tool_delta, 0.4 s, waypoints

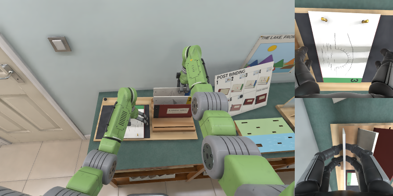R 212 642 585, 0 100 0, 3 0 -100, 0, tips 18 -6 145, 18 8 147, -18 7 146, -18 -7 146. L -97 756 425, -1 100 1, -100 -1 -1, 126, tips 18 93 133, 18 -93 134, -18 -92 134, -18 92 134. Base. Camera 793, 0 78 63, 100 0 0

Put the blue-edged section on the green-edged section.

R450498450499500500500t500530479i500455464m500457467r500543466 L505500465476483510500t500500500i500500500m500499499r500501499 B501500500
